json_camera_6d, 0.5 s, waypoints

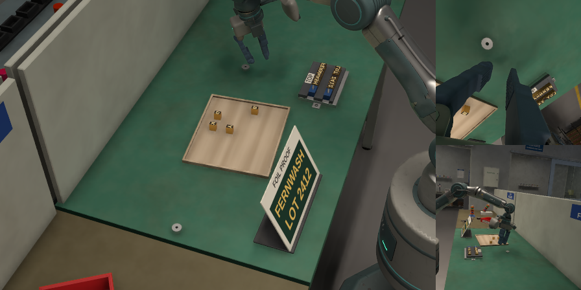R 132 -265 1897, 29 65 70, 93 -36 -4, 30. Base. Camera 1225, -3 -71 -70
{"arm": {"position": [0.132, -0.265, 1.897], "rotation": [-0.228, -0.663, 0.713, 0.931, -0.363, -0.040], "gripper": 0.030}, "base": [0.000, 0.000, 0.000]}

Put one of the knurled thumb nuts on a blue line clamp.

{"arm": {"position": [0.093, -0.255, 1.951], "rotation": [-0.475, -0.602, 0.642, 0.849, -0.506, 0.154], "gripper": 0.030}, "base": [0.000, 0.000, 0.000]}
